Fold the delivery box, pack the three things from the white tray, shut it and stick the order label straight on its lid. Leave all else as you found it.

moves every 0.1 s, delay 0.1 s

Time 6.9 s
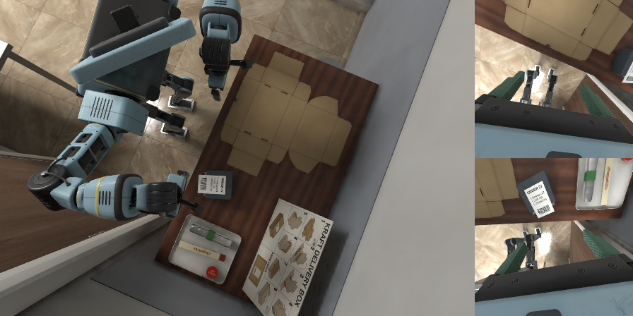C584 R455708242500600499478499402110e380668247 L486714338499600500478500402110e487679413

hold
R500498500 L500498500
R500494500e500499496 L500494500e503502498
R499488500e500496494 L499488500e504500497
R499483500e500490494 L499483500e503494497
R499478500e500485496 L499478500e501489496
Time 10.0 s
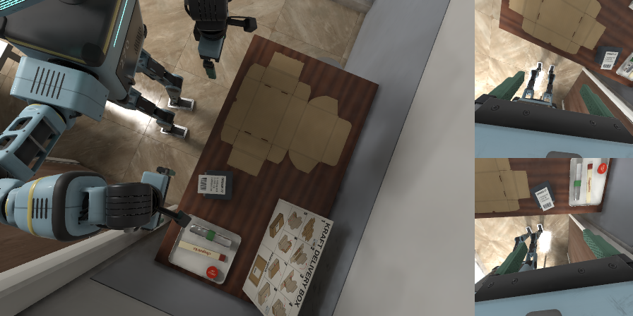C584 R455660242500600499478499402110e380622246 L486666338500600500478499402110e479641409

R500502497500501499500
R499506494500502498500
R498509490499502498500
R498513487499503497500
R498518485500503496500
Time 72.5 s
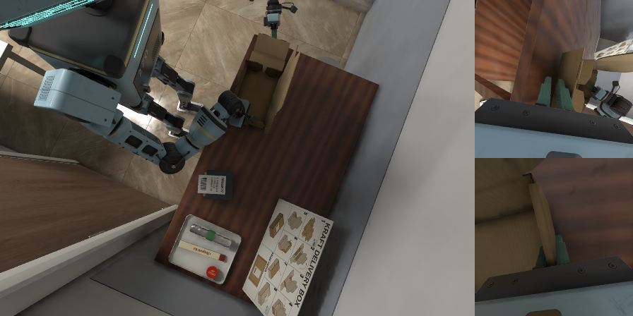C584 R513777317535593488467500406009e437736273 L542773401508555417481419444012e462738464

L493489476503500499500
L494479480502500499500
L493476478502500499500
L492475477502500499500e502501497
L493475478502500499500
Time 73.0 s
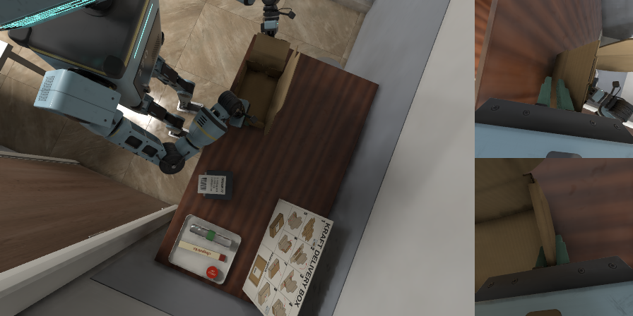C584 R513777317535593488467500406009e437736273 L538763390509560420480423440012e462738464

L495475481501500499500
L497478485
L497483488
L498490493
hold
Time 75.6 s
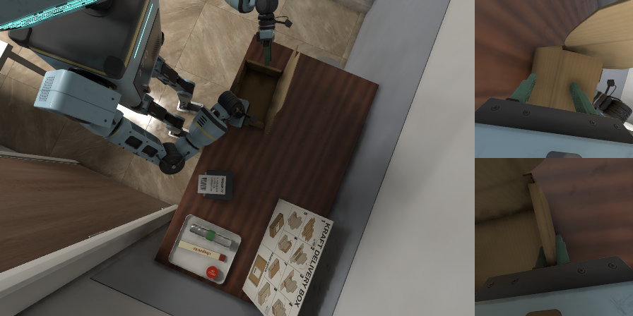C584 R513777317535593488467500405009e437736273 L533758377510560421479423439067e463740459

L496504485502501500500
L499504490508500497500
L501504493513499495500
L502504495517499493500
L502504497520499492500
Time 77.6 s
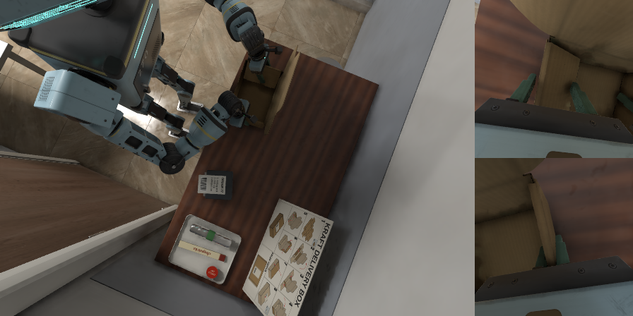C584 R513777317535593487467499406009e437735273 L532767371534592483468495405058e477736445

L503514506
L501515502501500500500
L501517501
L501517500
L501516500
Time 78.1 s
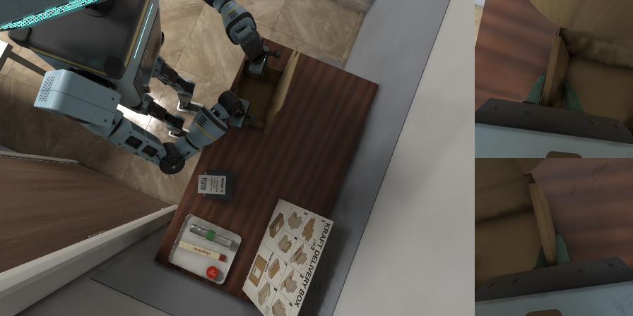C584 R513777317535593488467500405009e437735273 L533775373536593488468500405036e475738445

L500510500
hold
L500506500
hold
hold
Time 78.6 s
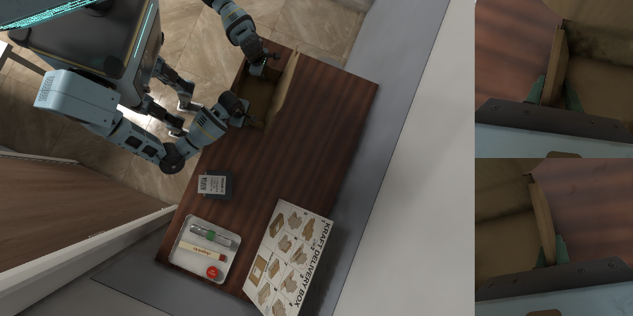C584 R513777317535593488467500405009e437735273 L533777373535593488468500405036e475738445

L503506505500500499464
L504506509
L504506510
hold
hold
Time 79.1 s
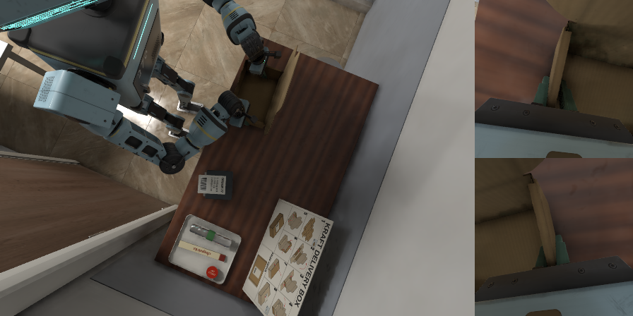C584 R513777317535593488467500405009e437735273 L534777375534593488469499405010e475737447

L501508501
L501509501
L501510501
L501513501
L501515501
hold
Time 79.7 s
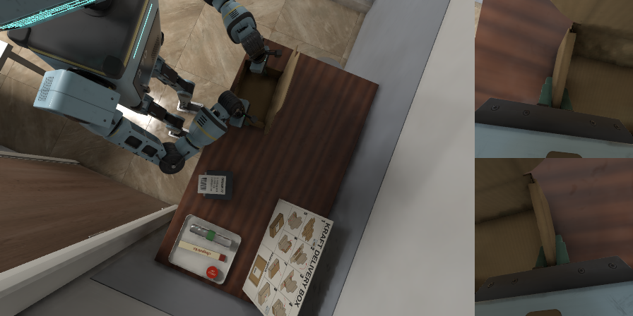C584 R513777317535593488467500405009e438735273 L534777375534593488468500405009e475737447

hold
R501510501500500499513 L501515501500501499513
R500511501
R500512501 L502513501500500498500
L502512501
hold
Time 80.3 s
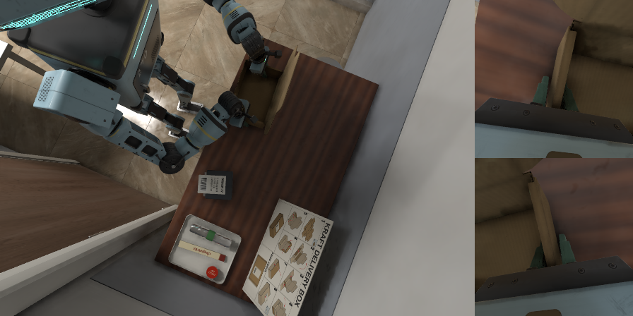C584 R513777318534593489467501405022e437736273 L534777375534593488468500405022e475737447

hold
hold
hold
R501500499 L501502501
R501490498e502496496 L501492501
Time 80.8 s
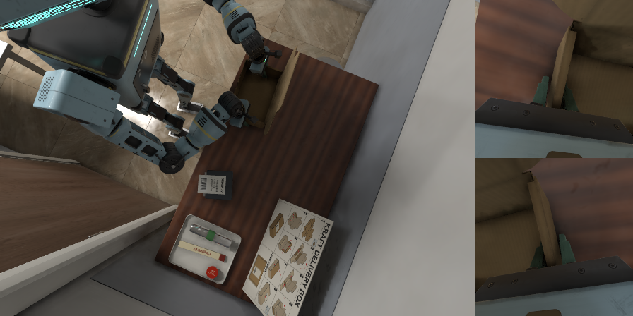C584 R513777318533594489467500405022e438736273 L534777375533594489468500405022e475738447

R501480499e504493494 L501481501
R500473500498500496500 L500472500499500497500
R499472500498500494500 L498471500499500497500
R500472500497500491500 L499472500499500497500
R500472500496500489500 L499473500499500497500
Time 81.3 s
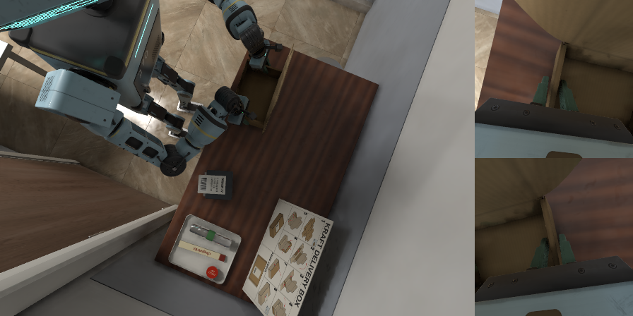C584 R513763317542589486467500405022e439733270 L533764376538592487468500405022e478735448

R500474500496499489500 L499474500499500496500
R500483500497499492500 L499483500499500497500
R500492500498500496500 L500493500
L500499500
hold
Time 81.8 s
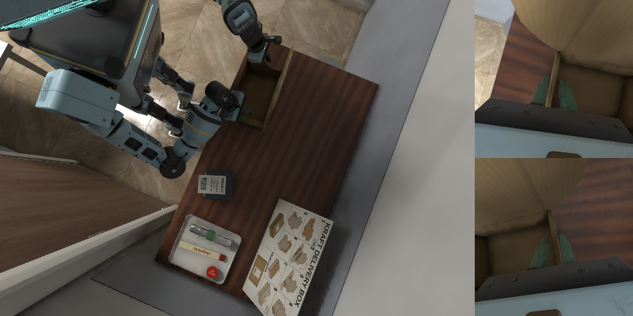C584 R513755317553583482468499405022e439732269 L533755376542590486468500405022e479734448

hold
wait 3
R499503500 L499502500
hold
L499502500
hold
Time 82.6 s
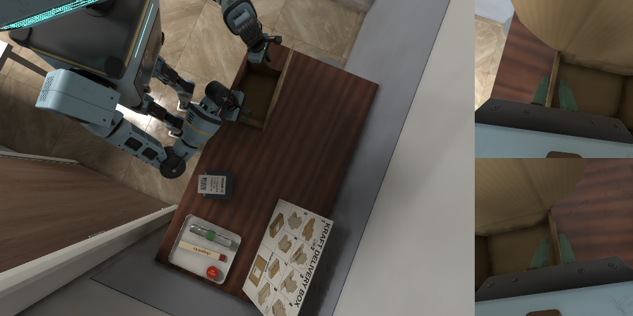C584 R513755317553583482468499405022e439732269 L533755376542590486468500405022e479734448

hold
R492496476500500500530e488495478 L500496505497498502500
R484492451e474490458 L501491510493495504500
R480492439e464486451 L501489511492494505500
R481495440e461484455 L501489510492494506500
R485497439501500502500e462480458 L502489512492494506500
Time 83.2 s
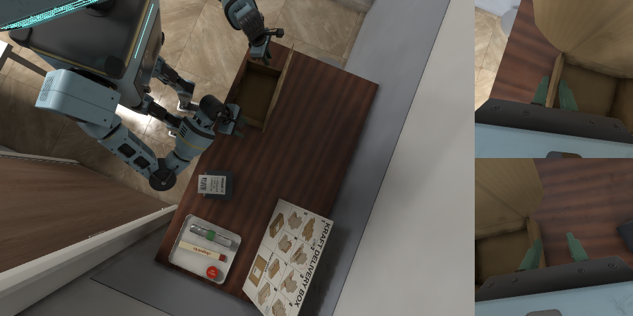C584 R506752297553583482468500405052e425726250 L533752379537591480475490404022e478733452

R488500439501500504500e465477463 L501490512492494506500
R492500439501500505500 L501490511492494505500
R495499438501500507500 L501489511492495505500
R496501437501500508500 L501490511493495505500e498497510
R496501438501500508500 L501491510493495505500
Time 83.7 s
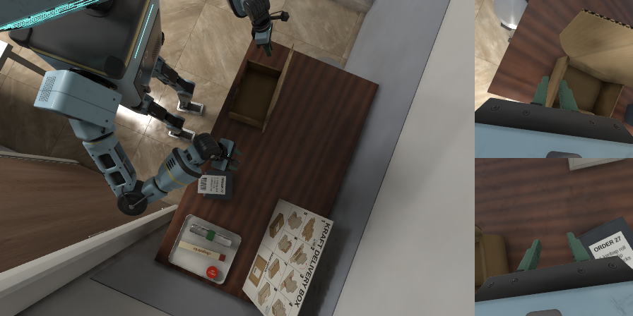C584 R501752264545588484469499405052e409713234 L534745386531590470487473405022e476733456

R495500438501500509500 L501493508494496504500
R493500439501500509500 L501496505497497503500
R488500441501501508500
R484501443501501507500
R481502446501500506500
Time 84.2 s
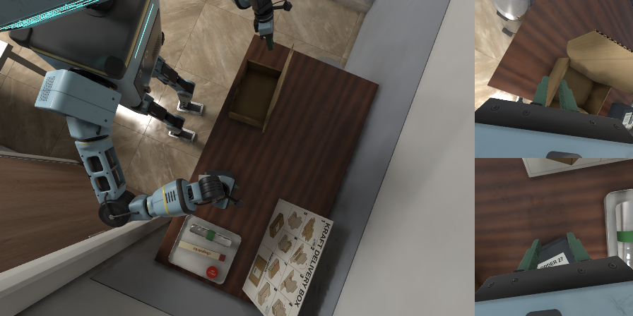C584 R497752231531594486468496405052e403704228 L534743388528590466494466406022e476732458

R479504448501500506500
R477507449501500506500
R476508451501500506500
R473509452500500506500e493490496
R472510454500500506500e495491497
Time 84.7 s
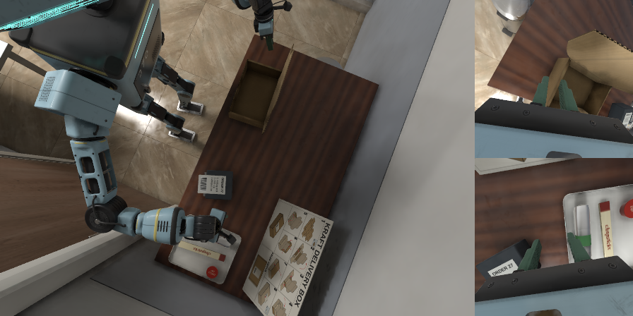C584 R484754203520597488469495405052e398698225 L534743388528590466494466406022e476732458

R470511455501500506500
R469512457501500506500
R469513461500500505500
R471511466500500504500
R479508478500501503500
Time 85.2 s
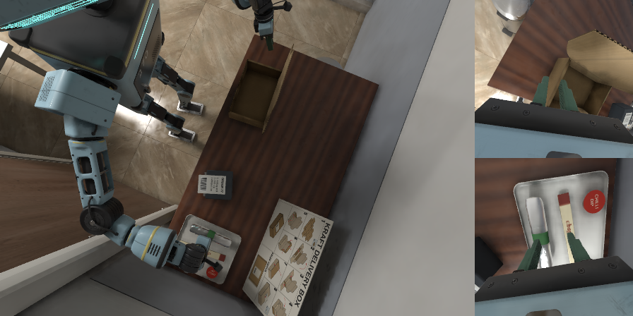C584 R468761180510599490470493405052e396697225 L534743388528590466494466406022e476732458

R490504490
R497501496500500501500
hold
hold
hold
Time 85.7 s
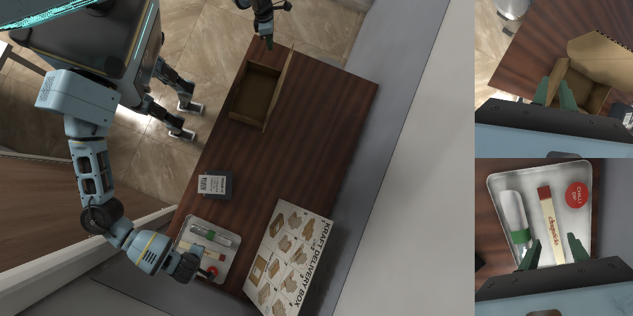C584 R464762176508599490470493405052e397697225 L534743388528590466494466406022e476732458

hold
hold
R501499501 L500499501
hold
L500499500
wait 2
R499512499
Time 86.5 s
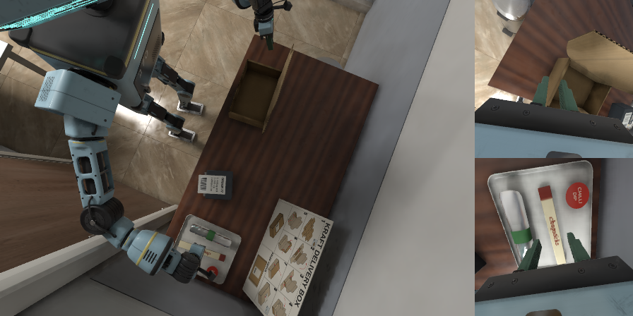C584 R464762176508599490470493405052e397697225 L534742389528590466494466406022e476732458

R499524498
R499529499
R499525499
R500522500
R500518500
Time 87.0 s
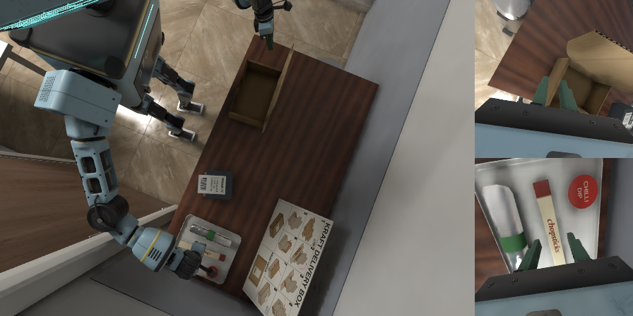C584 R463773175508599491470493405052e400702227 L534742389528590466494466406022e476732458

R500511500
hold
hold
hold
R500500500499500500496
hold
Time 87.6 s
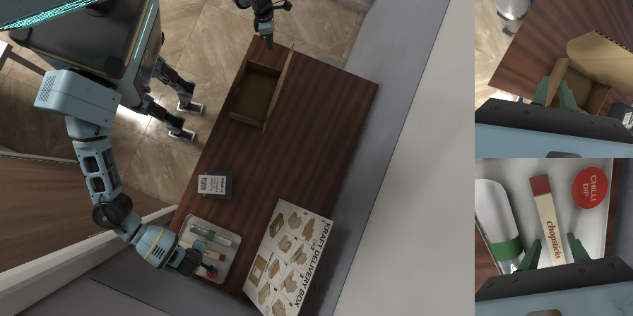C584 R464777176508599490470493405052e401704228 L534742389528590466494466406022e476732458

R500500500500500500496
hold
R500500500500500500496
hold
R500500500500500500496
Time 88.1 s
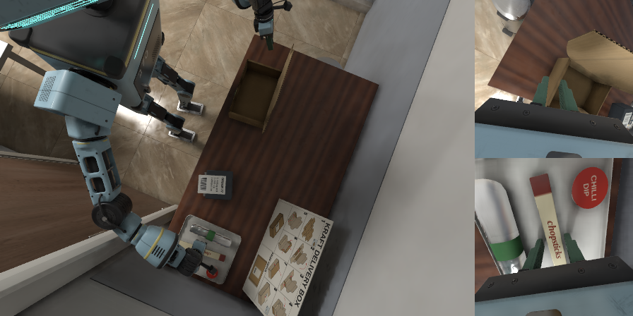C584 R464777176508599490470493405040e401704228 L534742389528590466494466406022e476732458

hold
R500500500500500500496
hold
R500500500500500500496
hold
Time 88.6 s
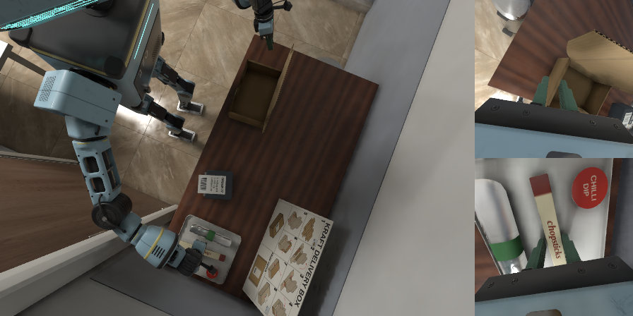C584 R464777175508599490470493405028e401704228 L534742389528590466494466406022e476732458

R500500500500500500496
hold
R500500500500500500496
R500500500500500500505
R500491500
R500474500
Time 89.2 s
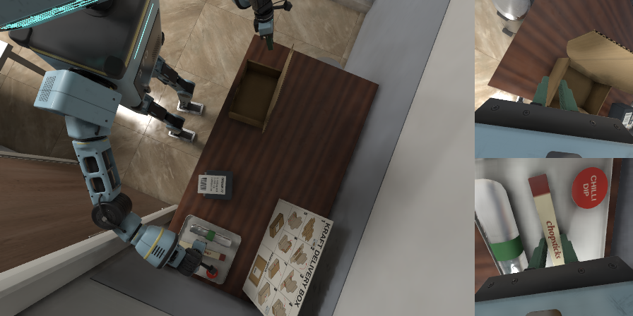C584 R464777176508599490470493405027e400703228 L534742389528590466494466406022e476732458

R500461499
R500458500
R500468500
R500485500
hold
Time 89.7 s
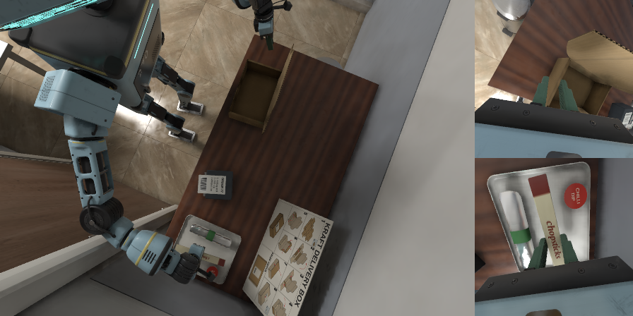C584 R463759176508599490470492405027e396696225 L534742389528590466494466406022e476732458

hold
hold
R517496517500490500500
R533494535501481500500
R538493544501477501500e513503503
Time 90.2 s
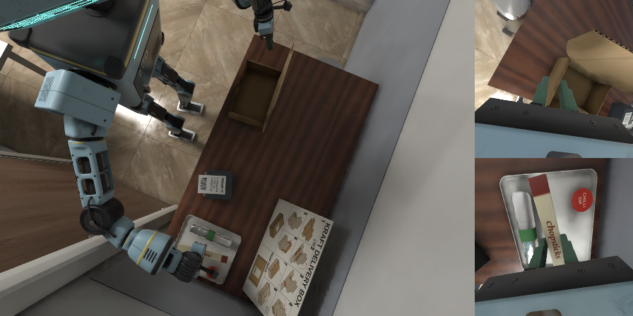C584 R471758183509599492483493402027e399697225 L534742389528590466494466406022e476732458

R535494545500477500500
R532494548501477500500
R528495549501477500500
R526495550501477500500
R523495551501477500500
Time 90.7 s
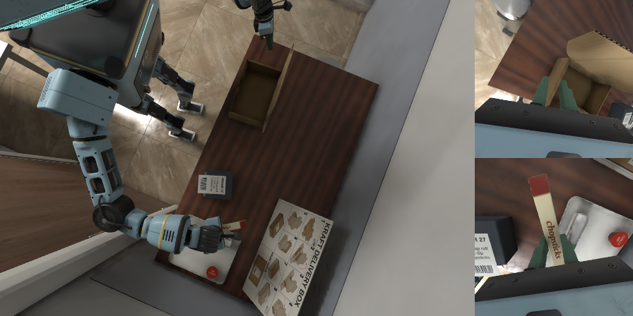C584 R487755209511599497527494404027e406700227 L534742389528590466494466406022e476732458

R520496554501476500500
R516496557501474501500
R511496559501471501500
R506496561501469500500e511504505
R502498563501468500500e511504505
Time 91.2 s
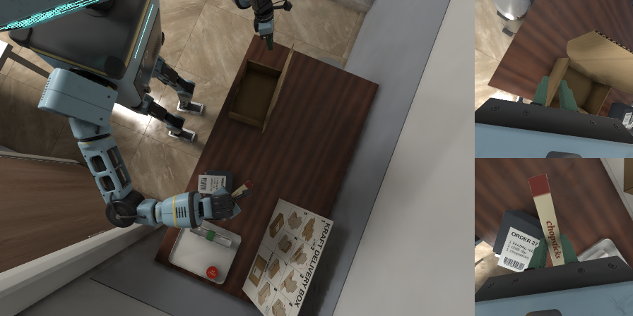C584 R495753240510599503571495430027e413704230 L534742389528590466494466406022e476732458

R501497563501469500500
R502498563501473501500
R505498561501479501500
R510499561501487500500
R515499560501494500500
